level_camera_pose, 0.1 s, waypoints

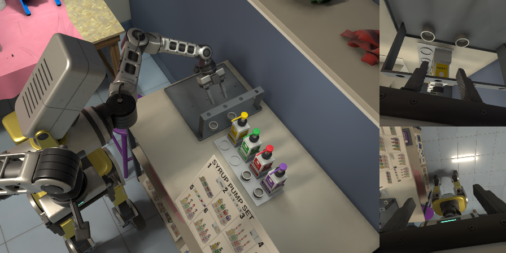R -191 716 234, 0 100 0, -79 0 -62, 110. L 170 1161 881, 37 77 -51, 85 -7 52, 54. Base. Camera 1302, 3 84 54, 100 -4 0
R452679308500600500421500438110 L542790470537577449585493552054 B500500500

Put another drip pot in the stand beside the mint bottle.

L548806475563565458556499583054
